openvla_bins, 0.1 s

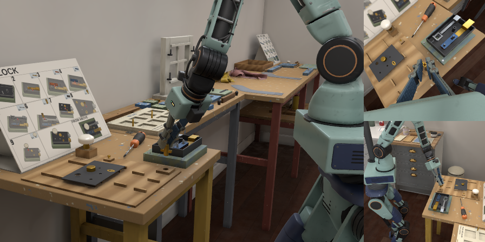R -41 53 1168, -38 67 64, 80 -12 59, 12. Base. Camera 429, 4 -97 -25

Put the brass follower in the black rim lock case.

127 120 142 129 130 129 1 128 128 128
